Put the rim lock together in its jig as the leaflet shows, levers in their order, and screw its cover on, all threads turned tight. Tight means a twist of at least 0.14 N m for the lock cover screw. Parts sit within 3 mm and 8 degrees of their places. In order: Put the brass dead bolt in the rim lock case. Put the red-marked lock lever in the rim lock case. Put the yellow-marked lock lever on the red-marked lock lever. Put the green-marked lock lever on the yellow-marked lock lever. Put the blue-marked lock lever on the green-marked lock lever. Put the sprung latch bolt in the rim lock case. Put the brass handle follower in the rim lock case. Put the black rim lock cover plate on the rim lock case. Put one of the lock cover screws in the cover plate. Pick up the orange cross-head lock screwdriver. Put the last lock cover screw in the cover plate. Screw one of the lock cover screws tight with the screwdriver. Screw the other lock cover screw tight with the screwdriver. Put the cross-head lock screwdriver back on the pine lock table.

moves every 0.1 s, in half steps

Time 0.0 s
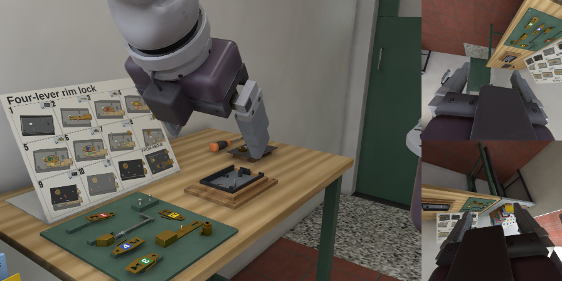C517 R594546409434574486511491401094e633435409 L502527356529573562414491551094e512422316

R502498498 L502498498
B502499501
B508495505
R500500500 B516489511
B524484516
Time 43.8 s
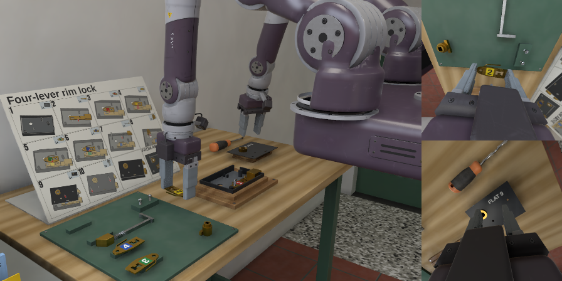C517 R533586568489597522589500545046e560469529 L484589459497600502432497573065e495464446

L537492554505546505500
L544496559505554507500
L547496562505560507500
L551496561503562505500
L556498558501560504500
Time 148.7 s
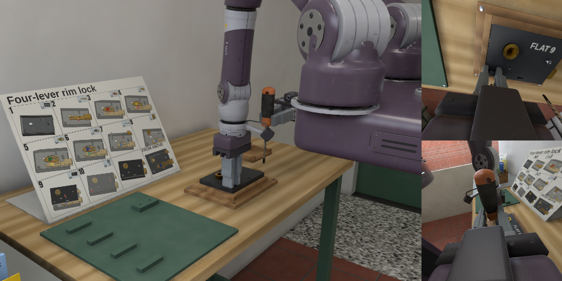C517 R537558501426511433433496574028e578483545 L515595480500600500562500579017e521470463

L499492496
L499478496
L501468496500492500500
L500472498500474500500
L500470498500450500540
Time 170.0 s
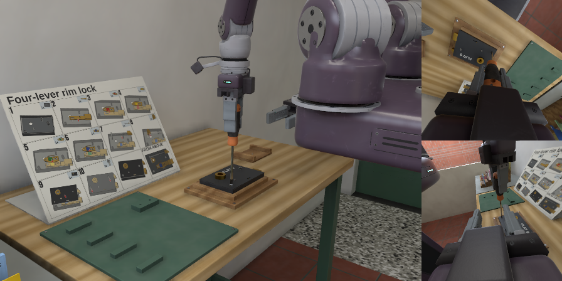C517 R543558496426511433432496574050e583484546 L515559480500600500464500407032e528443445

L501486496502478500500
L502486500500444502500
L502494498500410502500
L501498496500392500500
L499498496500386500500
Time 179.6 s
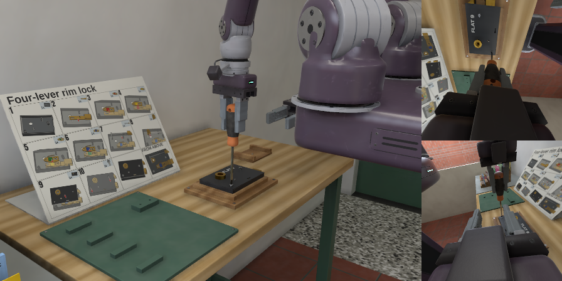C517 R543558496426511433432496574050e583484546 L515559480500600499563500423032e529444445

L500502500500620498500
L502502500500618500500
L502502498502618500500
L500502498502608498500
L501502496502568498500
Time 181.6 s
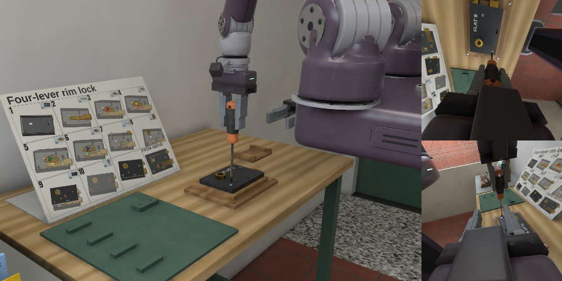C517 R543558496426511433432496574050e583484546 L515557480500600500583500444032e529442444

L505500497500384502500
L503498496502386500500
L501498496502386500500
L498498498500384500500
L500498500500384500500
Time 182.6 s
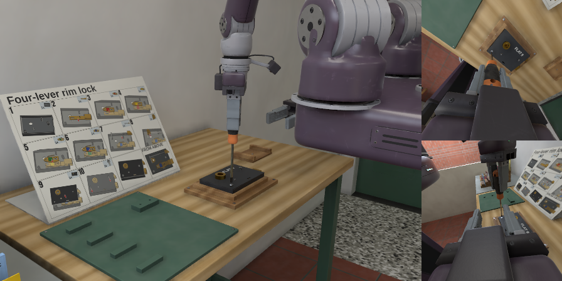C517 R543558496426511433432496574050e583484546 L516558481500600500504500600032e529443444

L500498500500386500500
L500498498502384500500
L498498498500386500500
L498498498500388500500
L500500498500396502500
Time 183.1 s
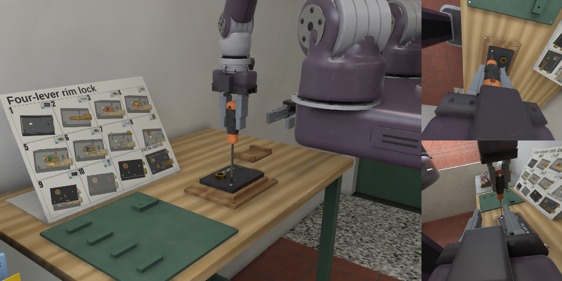C517 R543558496426511433432496574050e583484546 L515558481500600500416501554032e529443445

L503506496502434502500
L501512496502474500500
L499508496
hold
L500502498500502500500
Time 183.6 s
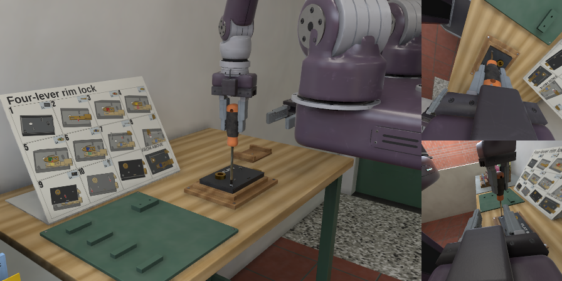C517 R543558496426511433432496574050e583484546 L515559481500600500407500536032e529444445

hold
hold
L502502498500546500500
L502502498500592500500
L500502498500610498500
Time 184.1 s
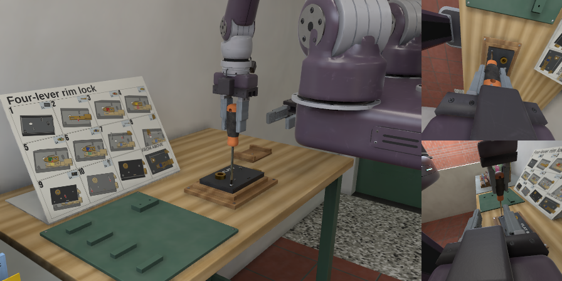C517 R543558496426511433432496574050e583484546 L516559481499600499430500571032e529444446

L500502498500612498500
L499502494502614498500
L499502496502612498500
L500502498500594500500
L502502498500578502500
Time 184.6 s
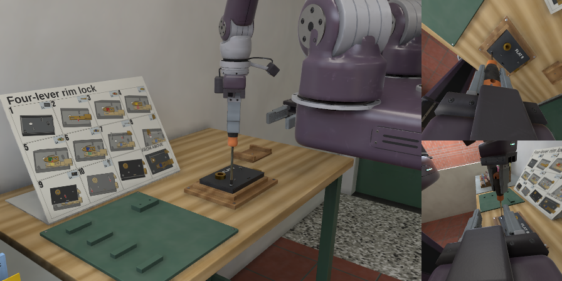C517 R543558496426511433433496574050e583484546 L516559481500600499515501599032e529444445

L501502496502572500500
L499502496502570498500
L501502496502568500500
L500502500500568500500
L500502500500570500500
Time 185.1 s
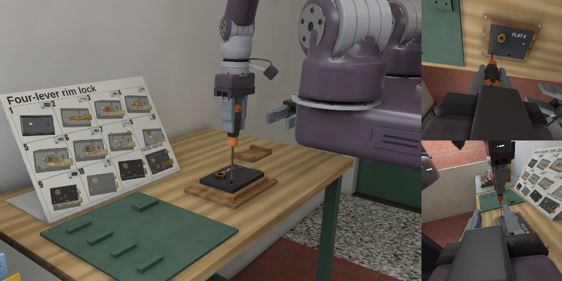C517 R543558496426511433432496574050e583484546 L516559480500600499570501571032e529444445

L500502498502570500500
L500502498502570500500
L498502498502570498500
L498502498502570498500
L502502498502568500500
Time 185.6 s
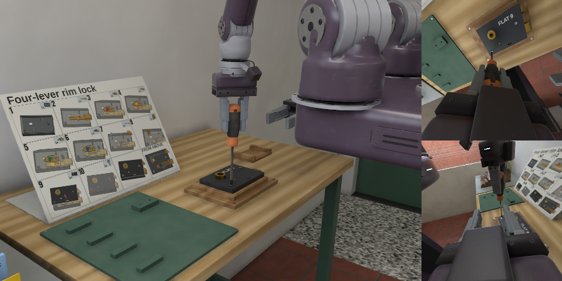C517 R543558496426511433432496574050e583484546 L515559480500600499599500517032e529444445

L500502498502568500500
L498502498502570498500
L498502498502570498500
L502502498502568500500
L502502498502568500500
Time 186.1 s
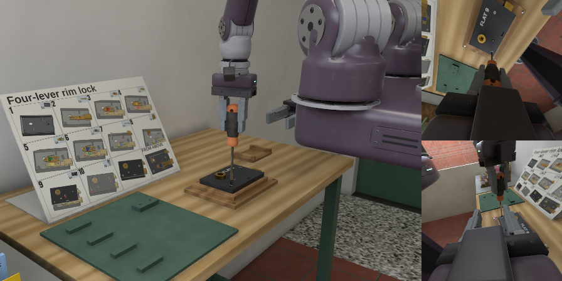C517 R543558496426511433432496574050e583484546 L515559480500600499590500457032e529444445

L502502498502570500500
L500502498502570498500
L500502500500570498500
L500502500500568498500
L500502498502570498500
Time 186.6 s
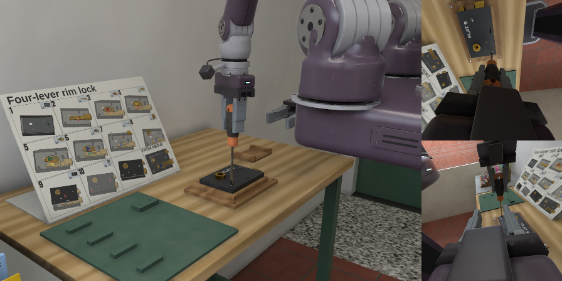C517 R543558496426511433432496574050e583484546 L515559480500600499548499412032e529444446

L500502498502570498500
L502502498502566500500
L502502498502552500500
L500502498502536498500
L500502500500528498500
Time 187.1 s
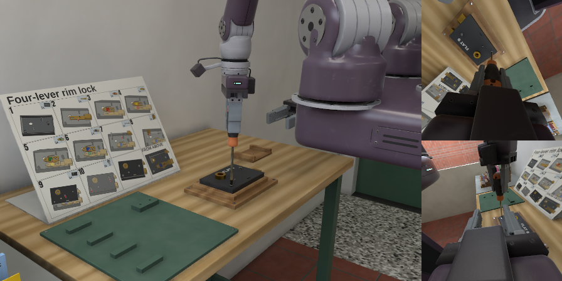C517 R543558496426511433432496574050e583484546 L515559480500600499506499400032e529444445

L500502500500526498500
L500498498500498500500
hold
L501498496502494500500
hold
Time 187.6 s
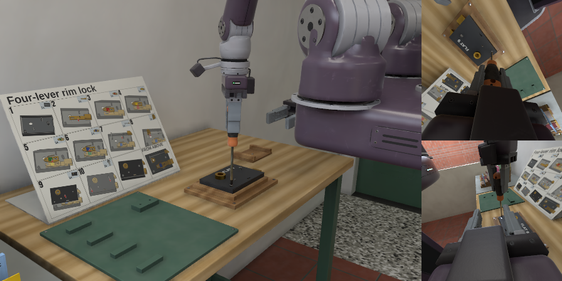C517 R543558496426511433433496574050e583484546 L515559480500600499505499400032e529444445

L501498496
hold
L500496498
L500492498
L501488496
L501486496
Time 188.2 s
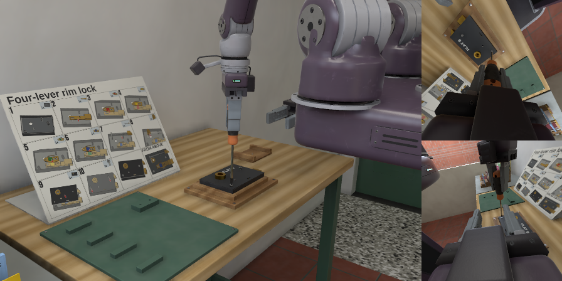C517 R543558496426511433432496574050e583484546 L515558480500600500505500400032e529443445

hold
hold
hold
L500490498
L500482498500496500500
L500484498500480500500
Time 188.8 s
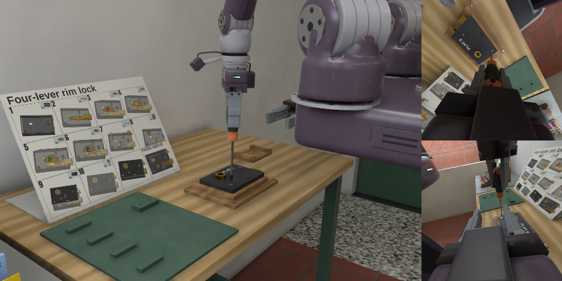C517 R543558496426511433432496574050e583484546 L515556481500600500506500400032e529442443

L502492500500458500500
L501498506500430500500
L504498511500410502500
L507498518500400502500
L508496520502398502500
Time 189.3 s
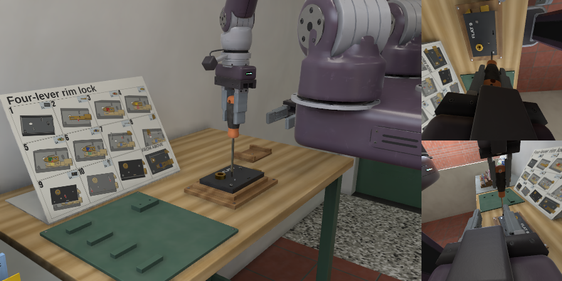C517 R543558496426511433432496574050e583484546 L516555483500600499566500425032e530442444

L506496522502398500500
L508496524502398500500
L507496526500398500500
L505496527500398500500
L507496526502398500500
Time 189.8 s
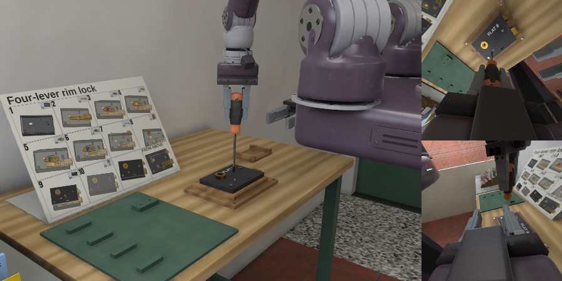C517 R543558496426511433433496574050e583484546 L518554491500600499600500509032e531444448

L509496526502398502500
L510496524502398502500
L507496526502398500500
L510496524502400500500
L507496526502400500500
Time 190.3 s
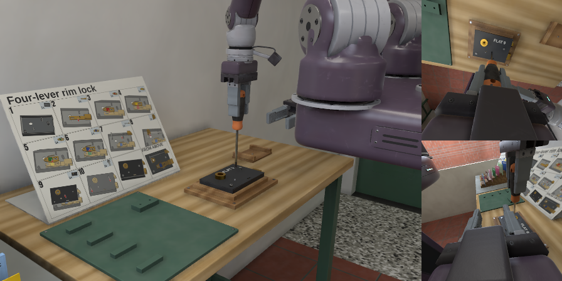C517 R543558496426511433433496574050e583484546 L520554498500600499552501586032e532447452

L505496525502398500500
L508496524502398500500
L509494526500398502500
L508496524500398502500
L503496517502398500500
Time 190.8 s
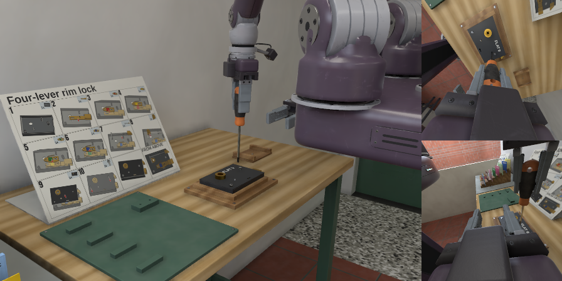C517 R543558496426511433433496574050e583484546 L522553506500600499461501592032e534450456

L502496513502402500500
L503496507502420500500
L506498501502442502500
L504498501500468502500
L500498498500488500500
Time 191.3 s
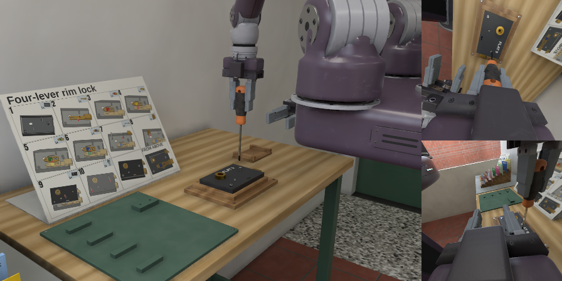C517 R543558496426511433432496574050e583484546 L523553508500600499414500551032e534451457

hold
hold
hold
hold
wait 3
L506504501
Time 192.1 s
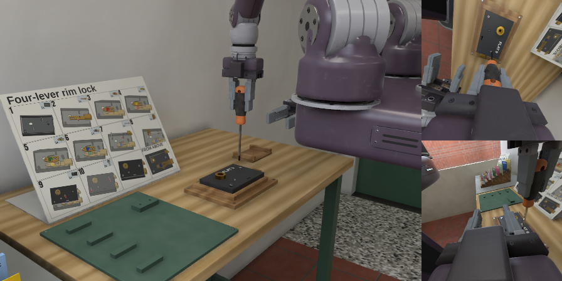C517 R543558496426511433432496574050e583484546 L522553508500600500414500550032e534451457

L511510506
L509512506
L504510501
L501508496
L501506496
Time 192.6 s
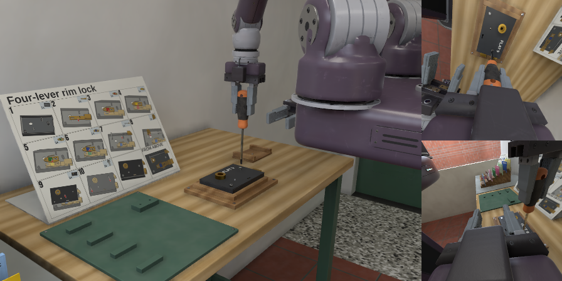C517 R543558496426511433433496574050e583484546 L524556509500600499414500550032e534453458

L500504498
L500502498
hold
hold
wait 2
L500500498500506500500
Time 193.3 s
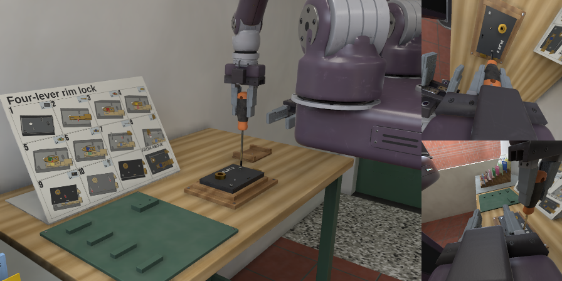C517 R543558496426511433432496574050e583484546 L524557510500600500414500550032e534453459

L501502496500528500500
L501502496500556500500
L503502496500584500500
L501504496500602498500
L499504494500612498500
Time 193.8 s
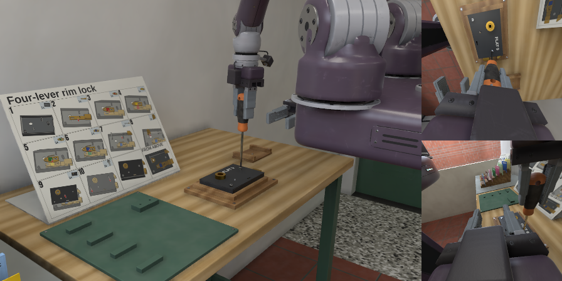C517 R543558496426511433432496574050e583484546 L524558509499600500456500590032e534454459

L501502496500614498500
L501502496500614498500
L500504498498612498500
L500502498498612498500
L501502496500614498500
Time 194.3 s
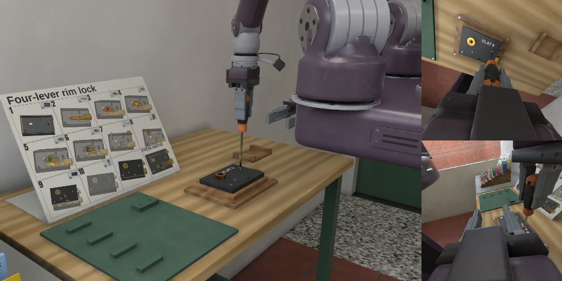C517 R543558496426511433432496574050e583484546 L524558509500600499555501584032e534454459

L503502496500614498500
L501504496500614498500
L501504496500614498500
L503504496500614498500
L500504498500614498500
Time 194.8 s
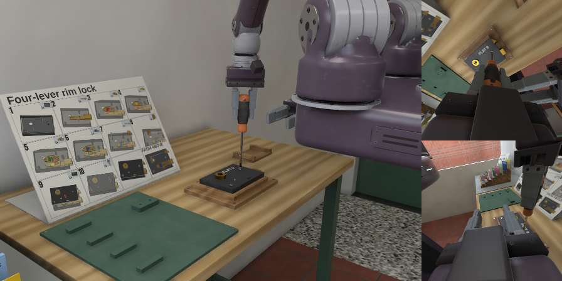C517 R543558496426511433432496574050e583484546 L524558509499600499600501494032e534454459

L503504496500614498500
L503502496500612498500
L503504496500612498500
L500504500499614496500
L500504500499614496500
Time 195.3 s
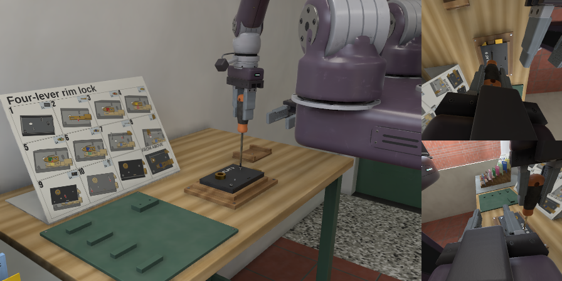C517 R543558496426511433432496574050e583484546 L524558509499600499544500410032e534454459

L500504498501614496500
L500504498501610496500
L502504498500596498500
L502504498500578498500
L503504494502546498500
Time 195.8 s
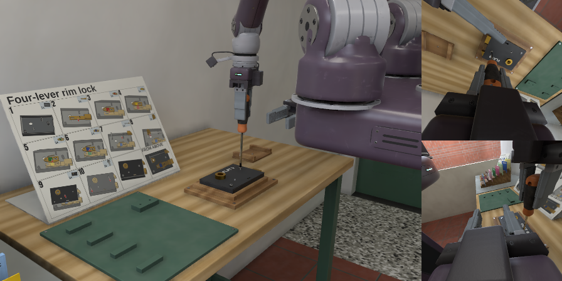C517 R543558496426511433433496574050e583484546 L524558509499600499456499410032e534455460

L503504494502516498500
hold
hold
L500494498500492498500
L500488498500478498500
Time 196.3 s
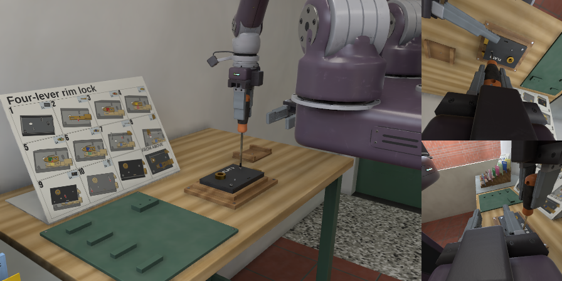C517 R543558496426511433432496574050e583484546 L524558509499600500453499412032e534454459

L500488498500442498500
L501492496500408500500
L503496496500390502500
L502498498500386502500
L499498494502386500500
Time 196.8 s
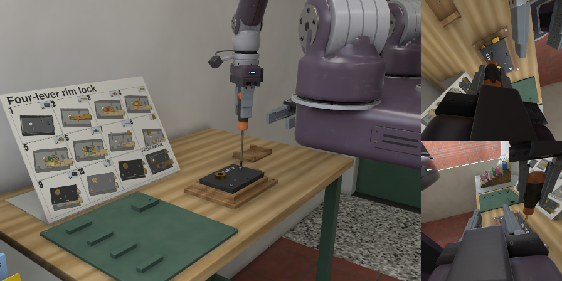C517 R543558496426511433433496574050e583484546 L524557509500600499538499408032e534454459

L499498494502386500500
L501498496500384500500
L504498499500384502500
L504498499500386502500
L500498498500386500500
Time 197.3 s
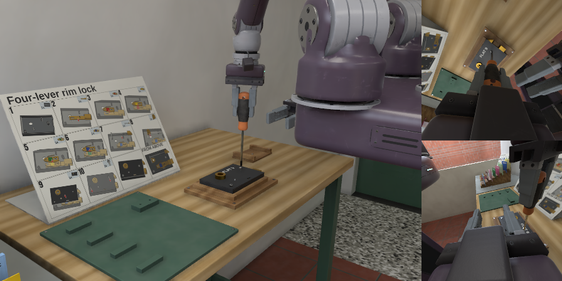C517 R543558496426511433432496574050e583484546 L524557509500600499599500488032e535454459

L501498496502384500500
L499498496502384500500
L500498498500386500500
L500498498500386500500
L503498496502386502500
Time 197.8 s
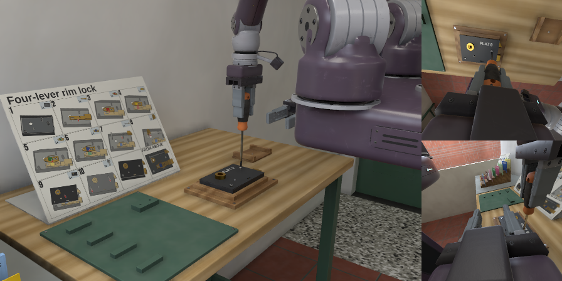C517 R543558496426511433432496574050e583484546 L524557509500600499559500581032e534454459

L502498498502386502500
L500498498500384500500
L498498500500384500500
L500498498502386502500
L500496498502386502500
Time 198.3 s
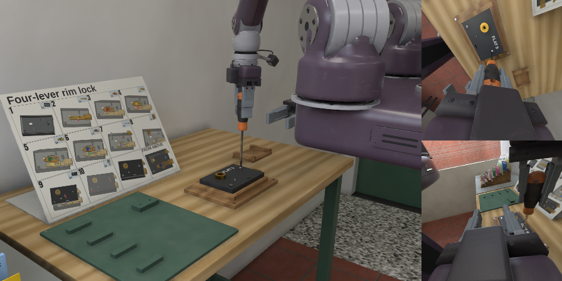C517 R543558496426511433432496574050e583484546 L524557509500600499458500591032e534454459

L499496496502386500500
L498498498500394500500
L498506498500434500500
L502514498500484502500
L502510498500542500500
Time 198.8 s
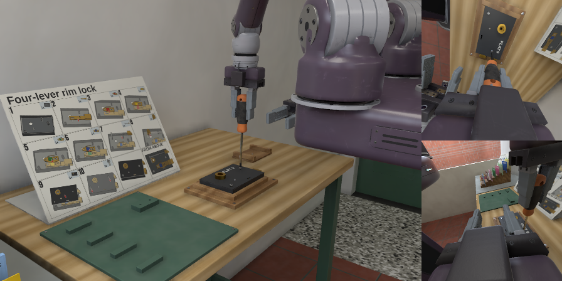C517 R543558496426511433432496574050e583484546 L524559510499600499417500555032e534455459

L503502496500590498500
L503504496500612498500
L503504496500618498500
L499502496501618496500
L499504496501618496500
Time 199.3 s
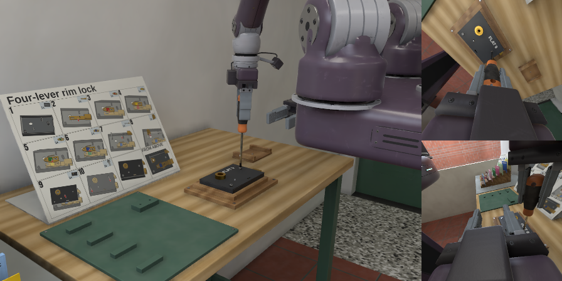C517 R543558496426511433432496574050e583484546 L524559509500600499492501600032e534455459

L501504496500620498500
L505504497500620500500
L501504496500620498500
L503504496500620498500
L503502496500618498500
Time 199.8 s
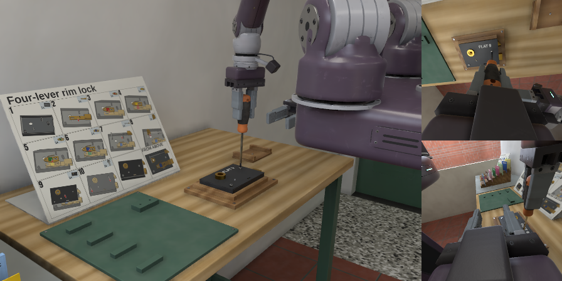C517 R543558496426511433432496574050e583484546 L524559509499600499589502545032e535455459

L498502498501618496500
L499502496501620496500
L502504498500620498500
L502504498500620498500
L498502498501618496500
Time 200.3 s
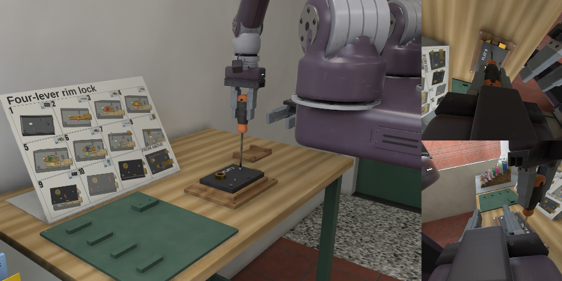C517 R543558496426511433432496574050e583484546 L524559509499600499582500443032e534455459

L500504498501618496500
L502504498500620498500
L502502498500620498500
L500502498501620496500
L500504498501618496500
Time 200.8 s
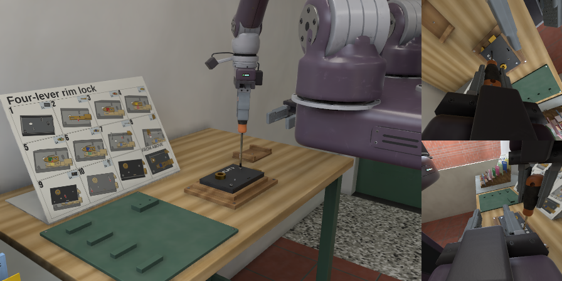C517 R543558496426511433433496574050e583484546 L523559509499600499488499401032e534455459

L500504498501608496500
L503502494502570498500
hold
hold
hold
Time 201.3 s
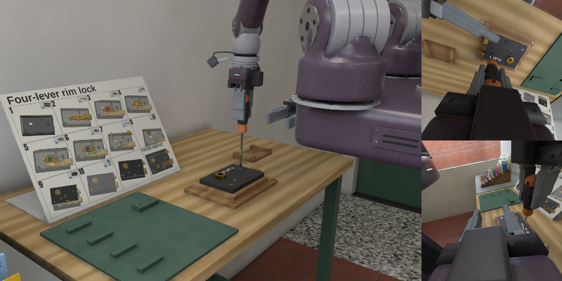C517 R543558496426511433432496574050e583484546 L524559509499600500450499413032e534455459

L500494500498494498500
L500488498500480498500
L502488498500444500500
L502492492502410500500
L501496496500392500500
